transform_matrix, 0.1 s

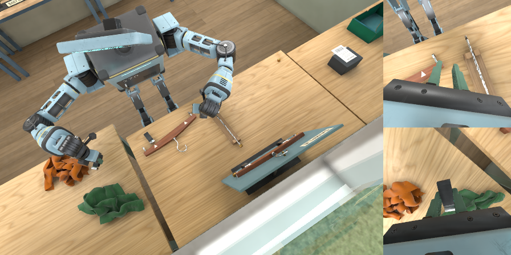R 497 -365 121, 0 0 -100, 61 79 0, 26. L 470 207 80, -53 -5 -85, 40 87 -30, 25. Base. Camera 1022 20 1074, -43 9 -90, 44 89 -12
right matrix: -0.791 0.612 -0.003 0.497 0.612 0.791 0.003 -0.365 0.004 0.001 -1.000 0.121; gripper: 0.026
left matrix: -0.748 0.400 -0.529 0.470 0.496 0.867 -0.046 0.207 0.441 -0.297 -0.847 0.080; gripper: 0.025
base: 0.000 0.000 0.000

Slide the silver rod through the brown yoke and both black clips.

right matrix: -0.791 0.612 -0.003 0.497 0.612 0.791 0.003 -0.365 0.004 0.000 -1.000 0.122; gripper: 0.001
left matrix: -0.794 0.100 -0.599 0.474 0.162 0.985 -0.051 0.253 0.586 -0.137 -0.799 0.084
